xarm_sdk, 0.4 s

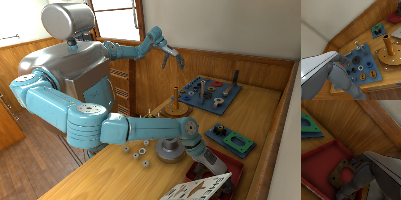R 687 -209 859, -1 0 -100, 93 -38 -1, 90, tips 15 -7 124, 24 98 125, 7 98 126. L 441 356 1041, 0 0 -100, -100 0 0, 96, tips 15 12 123, 21 -106 124, 4 -106 125. Base. Camera 630 -548 1397, -31 78 -54, 95 31 -9
right.set_servo_cartesian([687.2, -208.7, 859.3, -179.6, 0.0, 68.0])
right.set_gripper_position(798)
right.move_thumb(14.7, -7.4, 124.5)
right.move_index(23.7, 97.9, 125.4)
right.move_middle(6.5, 97.6, 125.7)
left.set_servo_cartesian([440.7, 356.4, 1041.3, -179.9, 0.0, -90.1])
left.set_gripper_position(850)
left.move_thumb(15.2, 12.0, 123.1)
left.move_index(21.2, -105.7, 124.2)
left.move_middle(4.1, -106.2, 125.3)
base.move(0.0, 0.0, 0.0)

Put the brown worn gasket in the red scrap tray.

right.set_servo_cartesian([687.4, -208.7, 859.1, -179.5, 0.0, 67.9])
right.set_gripper_position(828)
right.move_thumb(14.7, -7.3, 124.2)
right.move_index(23.8, 100.5, 125.5)
right.move_middle(6.5, 101.9, 125.7)
left.set_servo_cartesian([440.8, 356.3, 1041.3, -179.9, 0.0, -90.1])
base.move(0.2, 0.1, 0.0)
